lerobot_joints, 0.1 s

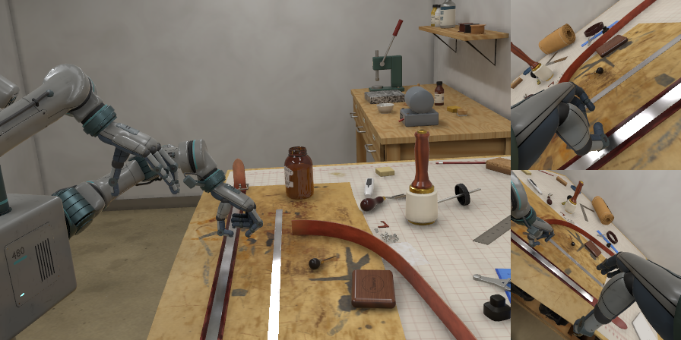R joints 146 33 85 96 83 100 -165, 432 0 264, 0 0 -100, 93 36 0, 93, tips 15 -10 122, 21 103 119, 4 105 123, -13 105 119, -28 101 98. L joints 133 78 68 122 -70 -92 87, 501 259 53, 0 -15 -99, -98 -22 3, 10, tips 17 -27 104, 17 -69 105, 6 -36 86, -8 -32 78, -18 -32 69. Torso joints 679. Camera 996 -878 581, -35 89 -28, 94 34 -8
{"right_j1.pos": 146.1, "right_j2.pos": 32.5, "right_j3.pos": 85.0, "right_j4.pos": 95.9, "right_j5.pos": 82.9, "right_j6.pos": 100.3, "right_j7.pos": -164.9, "right_grip.pos": 100, "right_thumb_x.pos": 14.8, "right_thumb_y.pos": -9.7, "right_thumb_z.pos": 122.0, "right_index_x.pos": 21.3, "right_index_y.pos": 103.4, "right_index_z.pos": 119.1, "right_middle_x.pos": 3.9, "right_middle_y.pos": 105.1, "right_middle_z.pos": 122.9, "right_ring_x.pos": -12.6, "right_ring_y.pos": 105.4, "right_ring_z.pos": 119.5, "right_little_x.pos": -28.4, "right_little_y.pos": 101.5, "right_little_z.pos": 98.4, "left_j1.pos": 132.8, "left_j2.pos": 78.2, "left_j3.pos": 67.8, "left_j4.pos": 121.9, "left_j5.pos": -70.4, "left_j6.pos": -91.7, "left_j7.pos": 86.8, "left_grip.pos": 11, "left_thumb_x.pos": 16.9, "left_thumb_y.pos": -27.3, "left_thumb_z.pos": 104.1, "left_index_x.pos": 17.4, "left_index_y.pos": -68.5, "left_index_z.pos": 105.2, "left_middle_x.pos": 5.9, "left_middle_y.pos": -36.1, "left_middle_z.pos": 86.1, "left_ring_x.pos": -8.4, "left_ring_y.pos": -31.6, "left_ring_z.pos": 77.5, "left_little_x.pos": -17.8, "left_little_y.pos": -32.1, "left_little_z.pos": 69.4, "t1.pos": 679.5}

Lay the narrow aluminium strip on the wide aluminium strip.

{"right_j1.pos": 146.1, "right_j2.pos": 32.4, "right_j3.pos": 85.0, "right_j4.pos": 95.7, "right_j5.pos": 82.9, "right_j6.pos": 100.4, "right_j7.pos": -165.0, "right_grip.pos": 100, "right_thumb_x.pos": 14.8, "right_thumb_y.pos": -9.7, "right_thumb_z.pos": 122.0, "right_index_x.pos": 21.3, "right_index_y.pos": 103.4, "right_index_z.pos": 119.1, "right_middle_x.pos": 3.9, "right_middle_y.pos": 105.1, "right_middle_z.pos": 122.9, "right_ring_x.pos": -12.6, "right_ring_y.pos": 105.3, "right_ring_z.pos": 119.5, "right_little_x.pos": -28.4, "right_little_y.pos": 101.5, "right_little_z.pos": 98.4, "left_j1.pos": 128.7, "left_j2.pos": 68.8, "left_j3.pos": 68.9, "left_j4.pos": 113.3, "left_j5.pos": -72.2, "left_j6.pos": -86.4, "left_j7.pos": 85.5, "left_grip.pos": 11, "left_thumb_x.pos": 16.9, "left_thumb_y.pos": -27.3, "left_thumb_z.pos": 104.1, "left_index_x.pos": 18.1, "left_index_y.pos": -68.1, "left_index_z.pos": 105.1, "left_middle_x.pos": 5.8, "left_middle_y.pos": -36.4, "left_middle_z.pos": 86.5, "left_ring_x.pos": -8.3, "left_ring_y.pos": -31.2, "left_ring_z.pos": 77.8, "left_little_x.pos": -17.7, "left_little_y.pos": -32.4, "left_little_z.pos": 71.1, "t1.pos": 678.5}
